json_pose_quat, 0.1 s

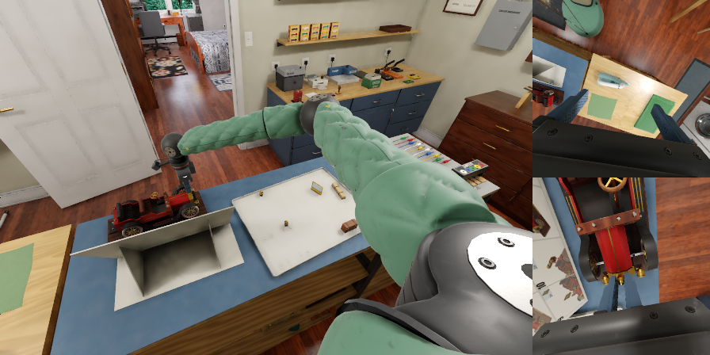R 873 -160 124, 0 -1 -100, 99 -13 0, 13. L 469 650 656, 0 0 -100, 0 100 0, 110. Base. Head -34 41. Camera 132 -42 789, 62 -42 -66, -56 -83 1
{"right": {"position": [0.873, -0.160, 0.124], "rotation": [0.000, 0.751, 0.660, -0.003], "gripper": 0.013}, "left": {"position": [0.469, 0.650, 0.656], "rotation": [0.001, 0.000, -1.000, 0.001], "gripper": 0.110}, "base": [0.000, 0.000, 0.000], "head": [-0.589, 0.721]}

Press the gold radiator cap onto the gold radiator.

{"right": {"position": [0.873, -0.161, 0.119], "rotation": [0.000, 0.751, 0.660, -0.002], "gripper": 0.000}, "left": {"position": [0.469, 0.651, 0.656]}}
